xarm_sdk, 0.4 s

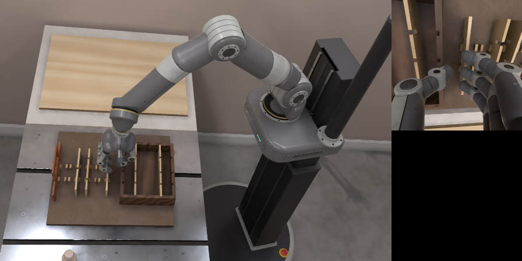R 632 -22 969, 9 -2 -100, 97 -21 9, 11, tips 0 -19 176, 30 16 178, 0 16 179, -30 16 178. Base. Camera 855 967 2384, -30 -58 -76, -95 28 16
arm.set_servo_cartesian([632.2, -22.0, 968.6, 174.9, 0.3, 77.5])
arm.set_gripper_position(63)
arm.move_thumb(0.0, -18.6, 175.9)
arm.move_index(30.3, 16.0, 178.2)
arm.move_middle(0.0, 16.0, 178.6)
arm.move_ring(-30.3, 16.0, 178.2)
base.move(0.0, 0.0, 0.0)

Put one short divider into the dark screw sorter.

arm.set_servo_cartesian([654.4, -27.2, 955.7, 174.6, -0.1, 77.5])
arm.set_gripper_position(62)
arm.move_thumb(0.0, -18.7, 175.9)
arm.move_index(30.3, 16.1, 178.2)
arm.move_middle(0.0, 16.1, 178.5)
arm.move_ring(-30.3, 15.8, 178.1)
base.move(0.1, 0.0, 0.0)
